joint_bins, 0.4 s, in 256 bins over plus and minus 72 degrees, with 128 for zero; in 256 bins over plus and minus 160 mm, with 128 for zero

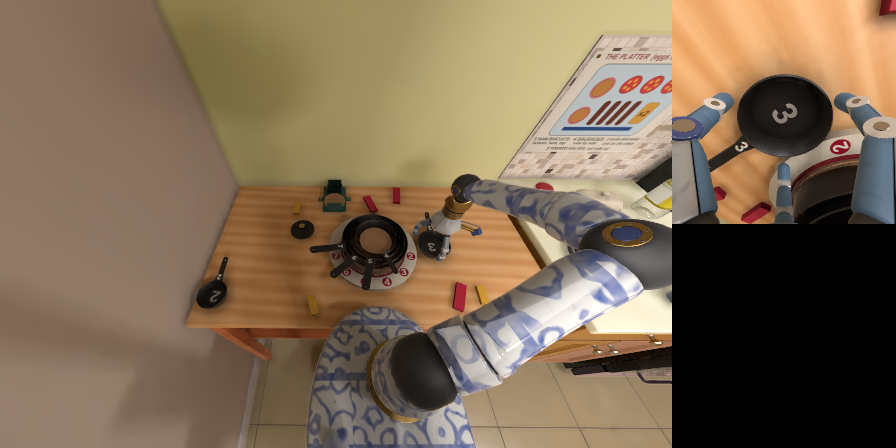R joints 72 53 65 107 -57 60 -101, 465 -201 44, 0 0 -100, -47 88 -1, 123, tips 0 -70 147, 60 35 147, -60 35 146. Torso joints 569. Base. Head 0 52. Camera 16 151 707, 62 0 -78, 0 -100 0

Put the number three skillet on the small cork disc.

127 130 126 129 126 126 130 221 128 128 128 128 128 128 128 128 128 127 128 128 128 128 128
